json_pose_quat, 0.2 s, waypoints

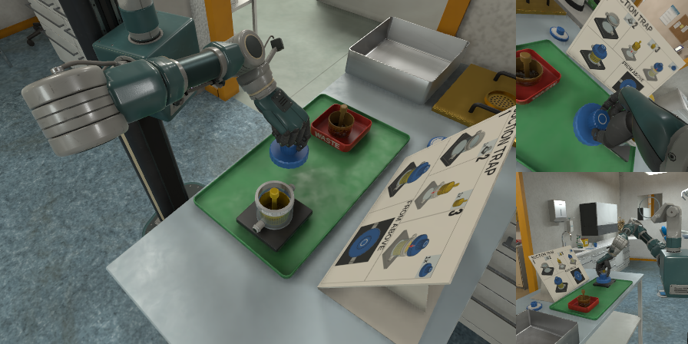R 441 -51 115, 0 1 -100, 99 -14 0, 19, tips 15 23 124, 16 71 125, 6 44 65, -10 41 57, -21 40 52. Camera 630 -552 662, -30 56 -77, 90 44 -4
{"arm": {"position": [0.441, -0.051, 0.115], "rotation": [0.002, -0.756, -0.655, -0.004], "gripper": 0.019, "thumb": [0.015, 0.023, 0.124], "index": [0.016, 0.071, 0.125], "middle": [0.006, 0.044, 0.065], "ring": [-0.010, 0.041, 0.057], "little": [-0.021, 0.040, 0.052]}}

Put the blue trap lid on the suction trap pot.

{"arm": {"position": [0.453, -0.117, 0.159], "rotation": [0.001, -0.595, -0.804, -0.006], "gripper": 0.004, "thumb": [0.016, 0.043, 0.119], "index": [0.018, 0.051, 0.120], "middle": [0.006, 0.045, 0.063], "ring": [-0.010, 0.043, 0.056], "little": [-0.021, 0.041, 0.051]}}
